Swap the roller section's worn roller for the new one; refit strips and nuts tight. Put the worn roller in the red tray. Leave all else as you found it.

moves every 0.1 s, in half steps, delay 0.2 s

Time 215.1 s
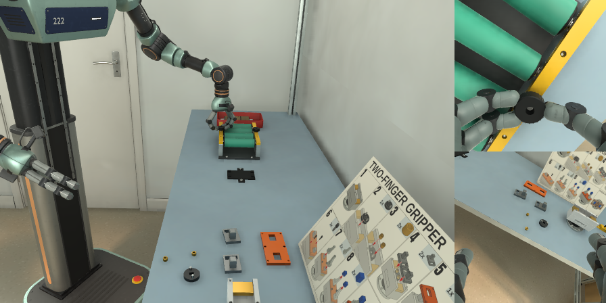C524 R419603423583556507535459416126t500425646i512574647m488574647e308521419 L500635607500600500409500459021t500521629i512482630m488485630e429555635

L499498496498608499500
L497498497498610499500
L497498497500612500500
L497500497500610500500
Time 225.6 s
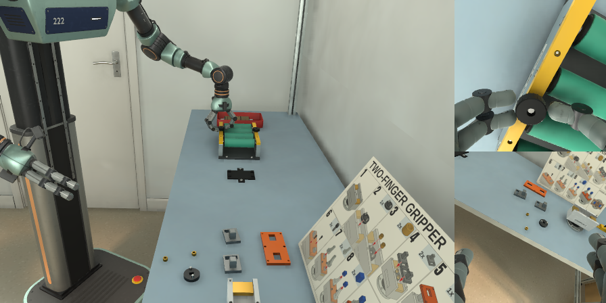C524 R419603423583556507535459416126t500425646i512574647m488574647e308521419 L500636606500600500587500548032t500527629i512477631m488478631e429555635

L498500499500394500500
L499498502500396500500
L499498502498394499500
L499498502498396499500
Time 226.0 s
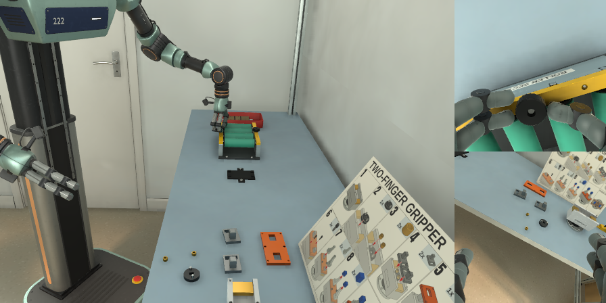C524 R419603423583556507535459416126t500425646i512574647m488574647e308521419 L500636606500600500526500596032t500525629i512476631m488477631e429555635

L498498501500396500500
L498498499500394500500
L498498499500394500500
L499498502500394500500
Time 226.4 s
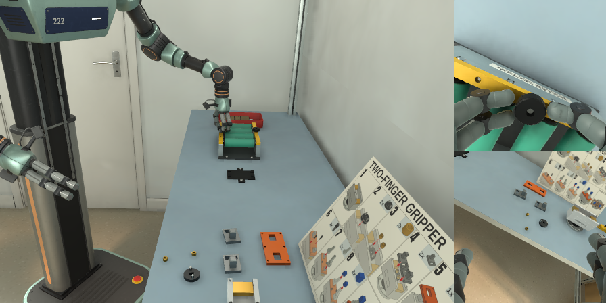C524 R419603423583556507535459416126t500425646i512574647m488574647e308521419 L500636606500600500450500587032t500525629i512476631m488476631e429555635

L499500502498394499500
L498500499498394499500
L498498501500396500500
L498498501500394500500
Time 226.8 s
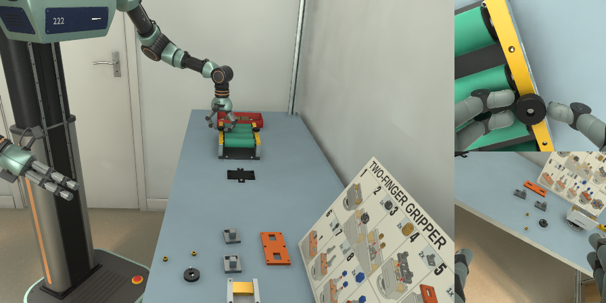C524 R419603422583556507535459416126t500425646i512574647m488574647e308521419 L500636606500600500403500524032t500525629i512476631m488476631e429555635

L499498502500394500500
L498498499500392500500
L498498499500396500500
L498500501498394499500
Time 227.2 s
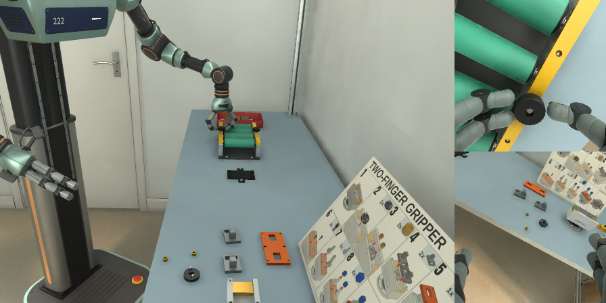C524 R419603423583556507535459416126t500425646i512574647m488574647e308521419 L500636606500600500415500448032t500525629i512476631m488476631e429555635

L499500502498400499500
L499498502500440500500
L498498499500478500500
hold
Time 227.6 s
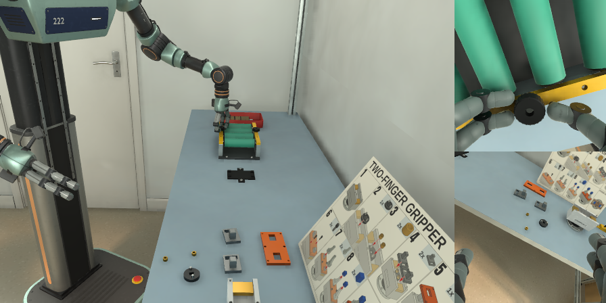C524 R419603423583556507535459416126t500425646i512574647m488574647e308521419 L500636606500600500475500403032t500525629i512476631m488476631e429555635

hold
L499498502500504500500t500495500i500505500m500504500
L499498502500506500500t500494500m500505500
L499498502500506500500i500505500m500505500
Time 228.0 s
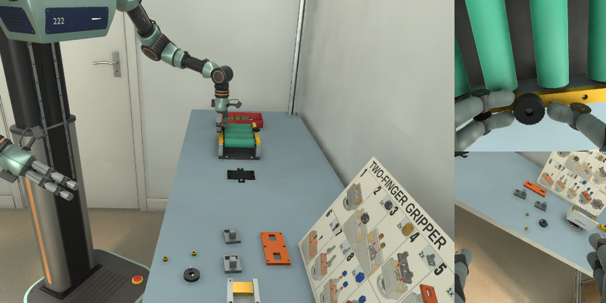C524 R419603423583556507535459416126t500425646i512574647m488574647e308521419 L500636606500600500485500401032t500525629i512476631m488476631e429555635

L498498501500506500500t500501500i500505500m500505500
L498498501500506500500i500501500m500501500
L498498501500506500500t500494496i500506497m500505497
L498498499500504500500t500486492i500511494m500510494
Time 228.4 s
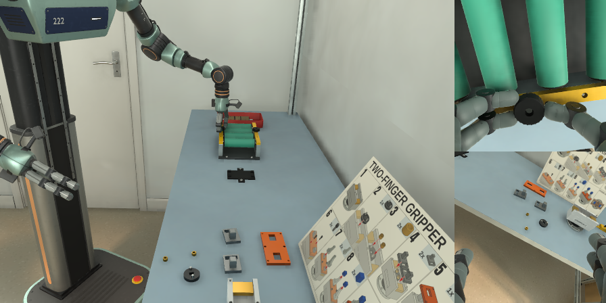C524 R419604422583556507535459416126t500425646i512574647m488574647e308521419 L500636606500600500481500402024t500522630i512481631m488481631e429555635

L498498499500510500500t500482489i500515491m500514492
L498498499500544500500t500483490i500514492
L499496502501580498500t500483491i500515493m500514494
L499496502501596498500
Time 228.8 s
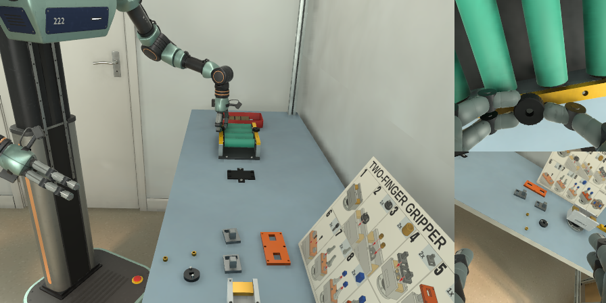C524 R419604423582556507535459416126t500425646i512574647m488574647e308521419 L500636606500600500475500403020t500520628i512482630m488483629e429555635

L499496502500600500500t500483491
L500498500500598500500
L500498500500598500500
L500498500500598500500
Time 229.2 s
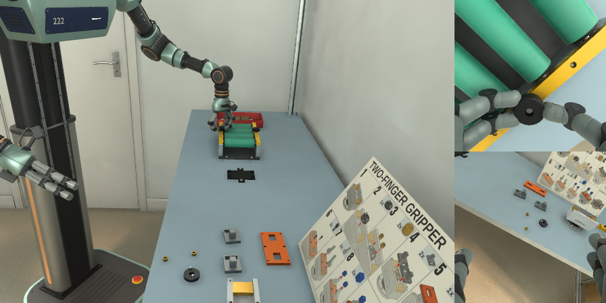C524 R419603423583556507535459416126t500425646i512574647m488574647e308521419 L500636606500600500421500438020t500520629i512483630m488483630e429555635

L500498500500598500500
L500498500500600500500
L500498500500598500500
L500498500500598500500
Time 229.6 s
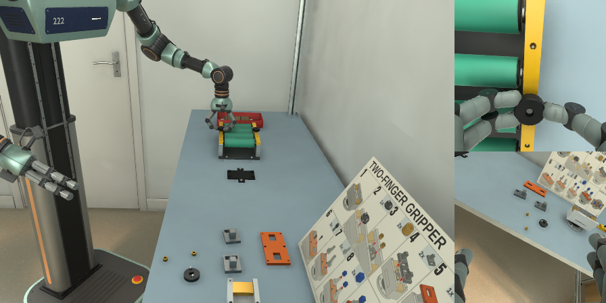C524 R419603423583556507535459416126t500425646i512574647m488574647e308521419 L500636606500600500400500508020t500520629i512483630m488483630e429555635

L500498500500594500500
L500498500500574500500
L498498499500556500500
L498498499500546500500
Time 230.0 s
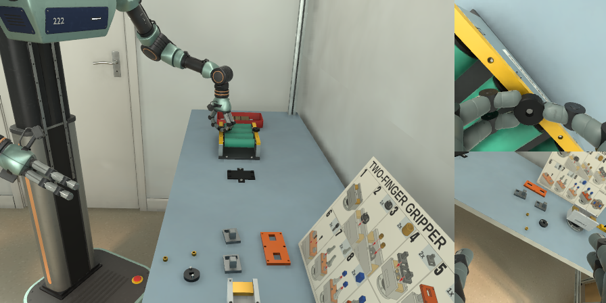C524 R419603423583556507535459416126t500425646i512574647m488574647e308521419 L500636606500600500430500572020t500520629i512483630m488483630e429555635

L498498499500542500500
L499498498500542500500
L499498498500542500500
L499498498500542500500
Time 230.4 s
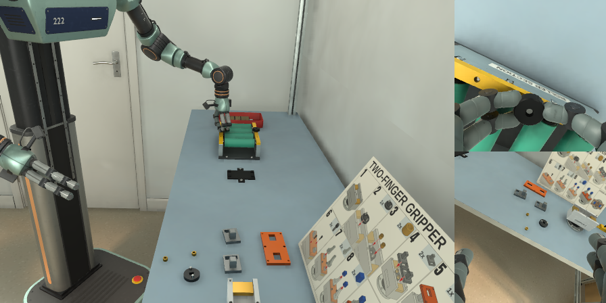C524 R419603423583556507535459416126t500425646i512574647m488574647e308521419 L500636606500600500462500592020t500520629i512483630m488483630e429555635

L499498498500542500500
L499498498500542500500
L498498499500542500500
L496498499500542500500
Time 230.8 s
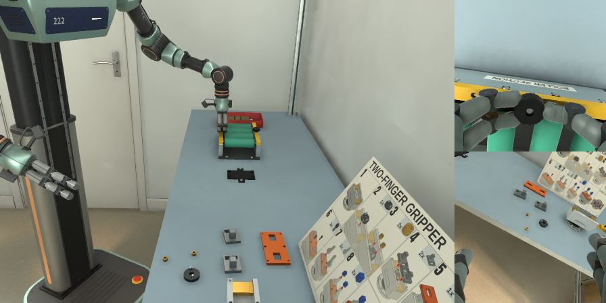C524 R419603423583556507535459416126t500425646i512574647m488574647e308521419 L500636606500600500493500600020t500520629i512483630m488484630e429555635

L496498499500544500500
L496498499500542500500
L496498499500542500500
L496496499500544500500
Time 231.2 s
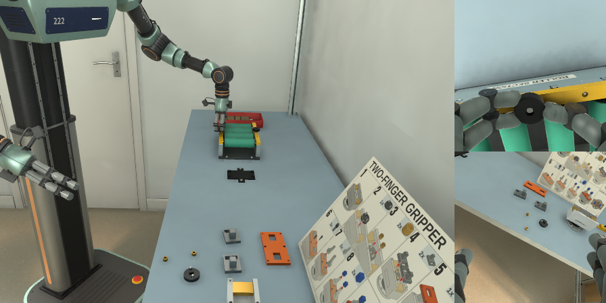C524 R419603423582556507535459416126t500425646i512574647m488574647e308521419 L500636606500600500525500597019t500520629i512483630m488484630e429555635

L496496501502542501500i500515491
L496498501502542499500
L496498501501540498500
L494496500500532500500
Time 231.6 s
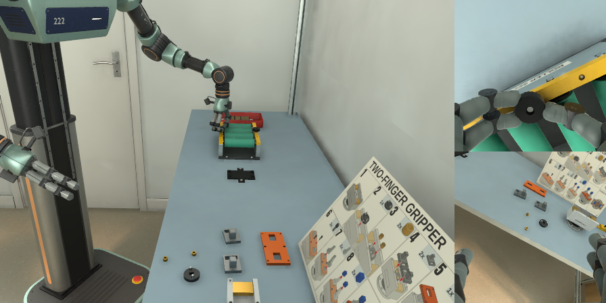C524 R419604423582556507535459416126t500425646i512574647m488574647e308521419 L500636606500600500553500585019t500520629i512483630m488485630e429555635

L495496503500522500500
L495498503500516500500
L495498503500516500500
L495498503500516500500
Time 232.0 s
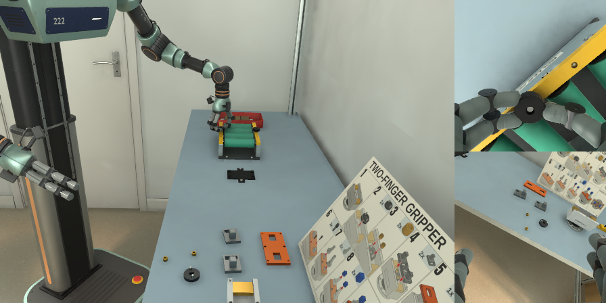C524 R419604423582556507535459416126t500425646i512574647m488574647e308521419 L500636606500600500571500570019t500520629i512483630m488485630e429555635

L495498503500516500500
L495498503500516500500
L498498501500500500500
hold
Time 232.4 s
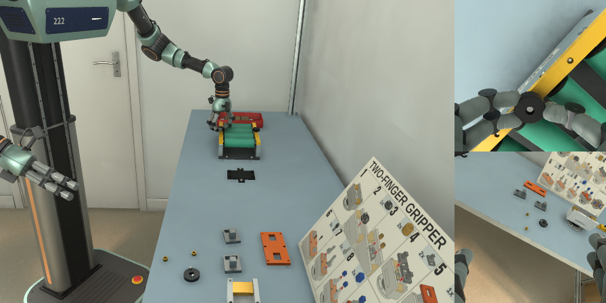C524 R419604422583556507535459416126t500425646i512574647m488574647e308521419 L500636606500600500579500562019t500520629i512483630m488485630e429555635

hold
hold
hold
Lt500484491i500514493m500510494
Lt500493496i500507497m500505497
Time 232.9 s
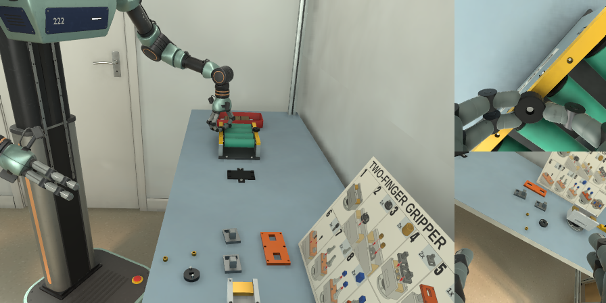C524 R419604422583556507535459416126t500425646i512574647m488574647e308521419 L500636606500600500578500562019t500520629i512482630m488485630e429555635

Lt500501500i500501500m500500501
L498496501t500502500i500499500m500499500
L498488501t500503500i500498500m500497500
L498476501t500503499i500496499m500496499
L498454499499498496500t500508500i500490499m500488499
L493438494500492492500t500513505i500483507m500481507
L488434482501484482500t500512508i500486508m500484508
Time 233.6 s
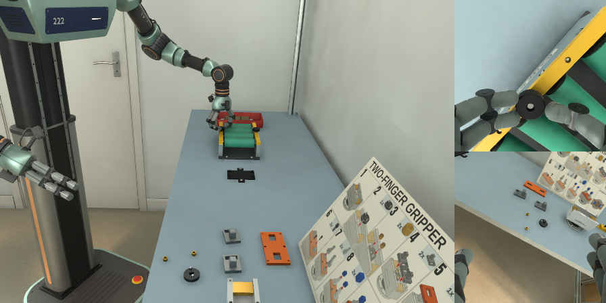C524 R419603422583556507535459416126t500425646i512574647m488574647e308521419 L500634606501600500578500562026t500524629i512480630m488482630e429554636

L480438472499474473500i500490507m500489507
L474446464497470466500
L475452462495470464500
L473454462491468463500
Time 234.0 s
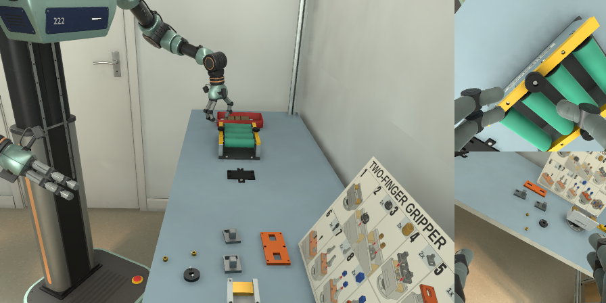C524 R419603423583556507535459416126t500425646i512574647m488574647e308521419 L498620603514599501570489571056t500537636i512464638m488464637e428542648

L475456462489468464500
L478460465488472466500t500501500
L481462468488476468500
L485472479492482477500
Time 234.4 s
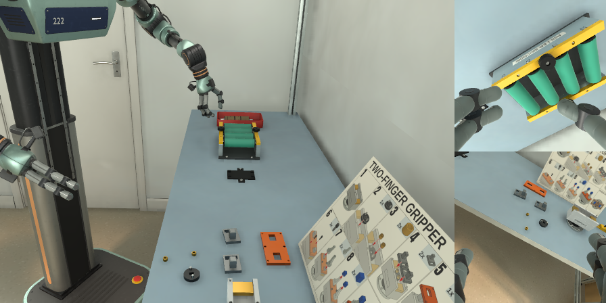C524 R419603423583556507535459416126t500425646i512574647m488574647e308521419 L493610594540592502547477585058t500538637i512462639m488462639e423535653

L490482489493490486500
L495492495
hold
L502500501500498500500
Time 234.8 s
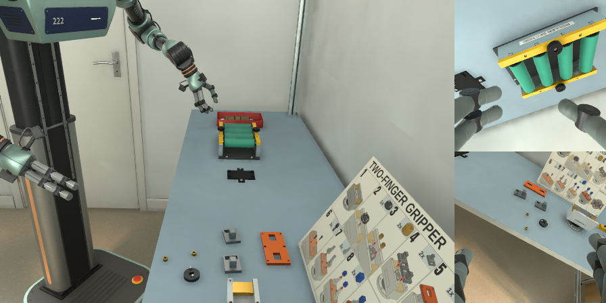C524 R418603422583556507535459416126t500425646i512574647m488574647e308521419 L491604589555583503530477592059t500539637i512462639m488462639e414540651

hold
hold
hold
hold
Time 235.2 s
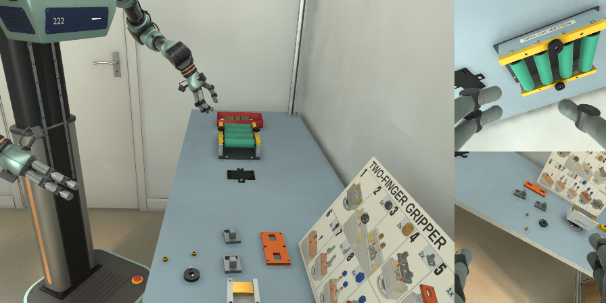C524 R419603423583556507535459416126t500425646i512574647m488574647e308521419 L491604589556583503529477593059t500539637i512462639m488462639e412541650

hold
hold
hold
hold
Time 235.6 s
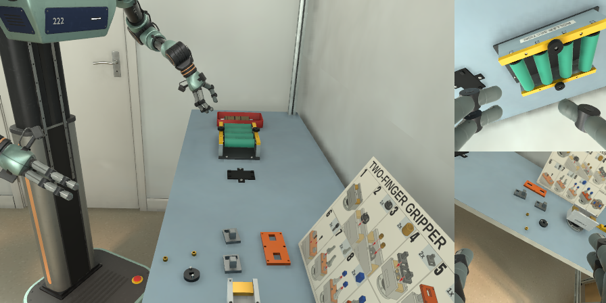C524 R419603423583556507535459416126t500425646i512574647m488574647e308521419 L491604589556583503529477593059t500539637i512462639m488462639e412541650

hold
hold
hold
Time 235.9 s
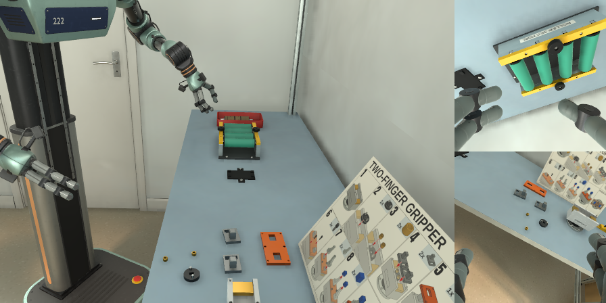C524 R419603423583556507535459416126t500425646i512574647m488574647e308521419 L491604589556583503529477593059t500539637i512462639m488462639e412541650

hold
hold
hold
hold
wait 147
done
